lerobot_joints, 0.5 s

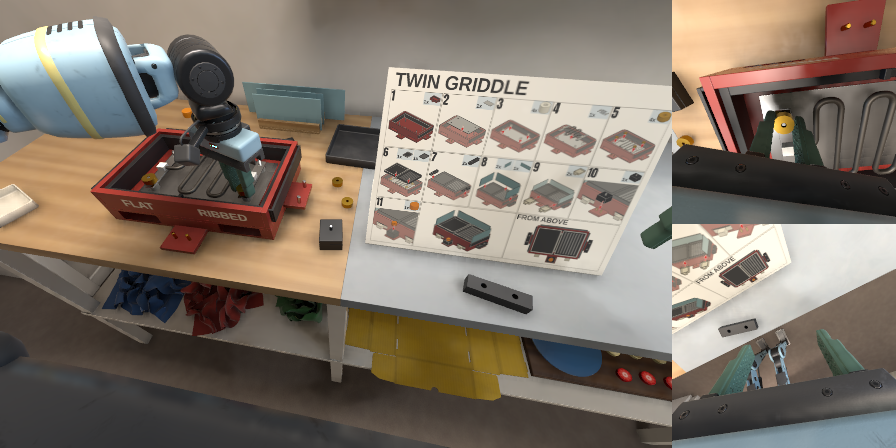R joints 141 68 -91 115 106 -104 -117, 426 -345 196, 1 0 -100, -25 -97 0, 80. L joints 129 45 -102 94 97 -85 29, 549 259 77, 1 0 -100, 32 95 0, 23. Torso joints 384. Base. Head 10 50. Camera 198 14 432, 63 11 -77, 17 -98 0
{"right_j1.pos": 140.7, "right_j2.pos": 68.2, "right_j3.pos": -90.9, "right_j4.pos": 115.2, "right_j5.pos": 105.8, "right_j6.pos": -103.8, "right_j7.pos": -116.7, "right_grip.pos": 73, "left_j1.pos": 129.5, "left_j2.pos": 44.9, "left_j3.pos": -101.8, "left_j4.pos": 94.1, "left_j5.pos": 97.0, "left_j6.pos": -85.2, "left_j7.pos": 29.2, "left_grip.pos": 21, "t1.pos": 383.8, "forward.pos": 0.0, "left.pos": 0.0, "turn_left.pos": 0.0, "pan.pos": 10.0, "tilt.pos": 50.2}

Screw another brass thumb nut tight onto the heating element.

{"right_j1.pos": 140.4, "right_j2.pos": 68.3, "right_j3.pos": -91.0, "right_j4.pos": 115.2, "right_j5.pos": 105.6, "right_j6.pos": -103.6, "right_j7.pos": -116.9, "right_grip.pos": 73, "left_j1.pos": 127.0, "left_j2.pos": 44.8, "left_j3.pos": -98.8, "left_j4.pos": 93.7, "left_j5.pos": 95.4, "left_j6.pos": -86.8, "left_j7.pos": -34.1, "left_grip.pos": 17, "t1.pos": 385.1, "forward.pos": 0.1, "left.pos": 0.1, "turn_left.pos": 0.0, "pan.pos": 10.0, "tilt.pos": 50.2}
